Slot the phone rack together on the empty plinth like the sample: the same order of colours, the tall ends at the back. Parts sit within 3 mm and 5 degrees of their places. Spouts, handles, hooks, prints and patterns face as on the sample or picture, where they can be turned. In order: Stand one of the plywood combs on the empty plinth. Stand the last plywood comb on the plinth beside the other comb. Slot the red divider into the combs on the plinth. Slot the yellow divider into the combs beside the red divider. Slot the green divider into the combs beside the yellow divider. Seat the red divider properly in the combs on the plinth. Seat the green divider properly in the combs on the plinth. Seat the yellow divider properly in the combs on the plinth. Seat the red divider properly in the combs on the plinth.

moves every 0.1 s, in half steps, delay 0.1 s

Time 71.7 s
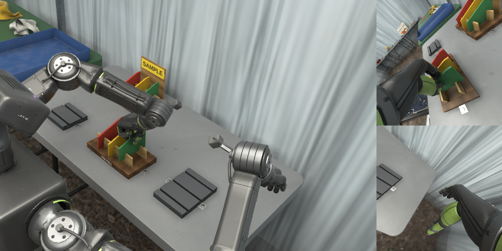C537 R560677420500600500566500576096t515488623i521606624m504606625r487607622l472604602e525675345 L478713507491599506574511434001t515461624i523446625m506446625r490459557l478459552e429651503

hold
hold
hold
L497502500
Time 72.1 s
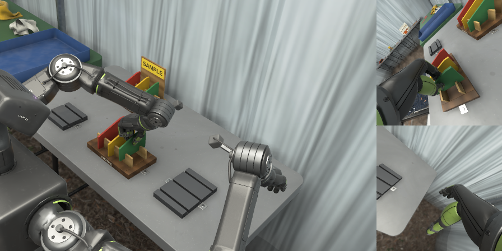C537 R560677420500600500565500576096t515488623i521606624m504606625r487607622l472604602e525675345 L478713506490599505574511434000t515461624i523446625m506446625r490458556l478458551e429651503

L498508501
L497512500
L498516501
L498522501500500500500
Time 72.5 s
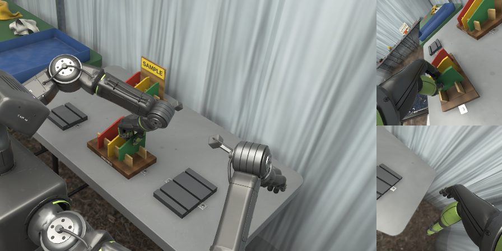C537 R560676420501600500566500576096t515488623i521606624m504606625r487607622l472604602e525675345 L479714507490599506574511434000t515461624i523446625m506446625r490458556l478458551e430652503

L496526498500500500500e506520505
L496526498502500499500t501480491i498512495r500499500e506524508
L496524498e505520507
L496520498e505516504
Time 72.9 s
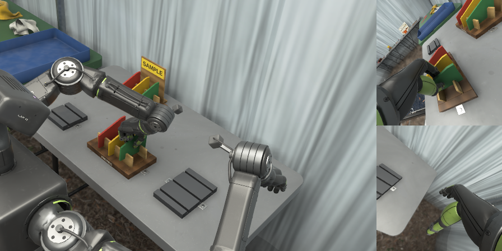C537 R560676420501600500565500576096t515488623i521606624m504606625r487607622l472604602e525675345 L479717507491599507574511434000t516461623i523446625m506446625r490457556l478458551e430655504

hold
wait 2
L497504500t500490497i499506498m500505498
L498500501t501500500i500501500m500501500
L498500501t500502500i500498500m500498500
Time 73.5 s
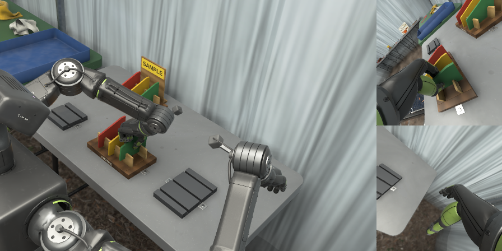C537 R560677420500600500566500576096t515488623i521606624m504606625r487607622l472604602e525675345 L479718507491599507574511434001t516461624i524445626m506445625r490457556l478458551e430656505

L497500500t500504500i500496500m500496500
Lt500506500i500492500m500492500r500501502l500501501
Lt500507500i500493500m500493500r500503503l501502505
Lt500504501m500496500r500502506l500501503
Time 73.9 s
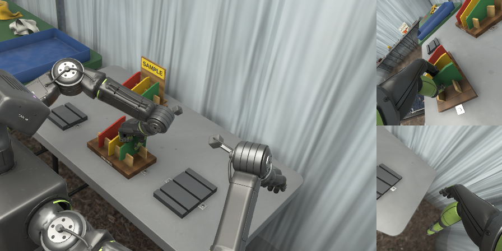C537 R560677420500600500566500576096t515488623i521606624m504606625r487607622l472604602e525675345 L479718507491599507574511434013t516467624i524439626m506439626r490458557l478459552e430656505

Lr500501504l501502505
Ll500501504
L496494498r500500502e503492493
L494490495498500501500r500500502l500500502e501488492
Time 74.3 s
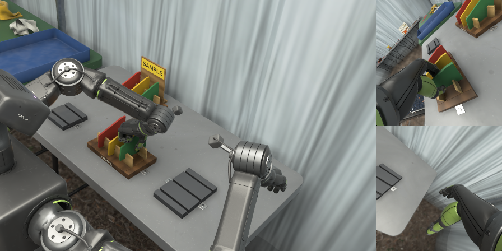C537 R560677420500600500565500576096t515488623i521606624m504606625r487607622l472604602e525675345 L479718507491599507574511434018t516470625i524436626m506437625r490460562l478461558e430655504

L488482489495500503500r500500502e499482491
L484478487493502505500t499500500r500500502l501500501e496476491
L488480489r500500502e496478491
L490488492497500502500r500500502e500488493
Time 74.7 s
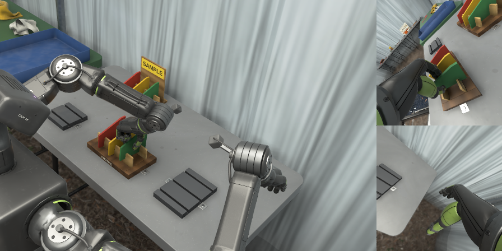C537 R560677420500600500566500576096t515488623i521606624m504606625r487607622l472604602e525675345 L476714505488599504574511433018t515470625i524436626m506437625r490460565l479461559e429650503

hold
L497496500
hold
Lt500494500i500506500m500505500
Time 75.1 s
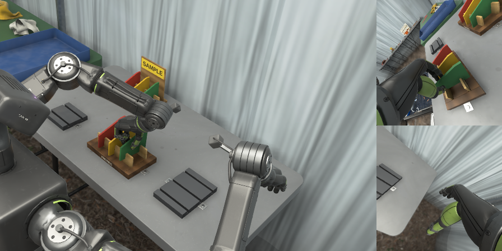C537 R560677420500600500566500576096t515488623i521606624m504606625r487607622l472604602e525675345 L476714504487599502574511433018t515470625i524436626m506437625r490460566l479461559e429650502

hold
Lt500494500i500506500m500505500
Lt500494500i500506500m500505500
Lt500494500i500506500m500505500
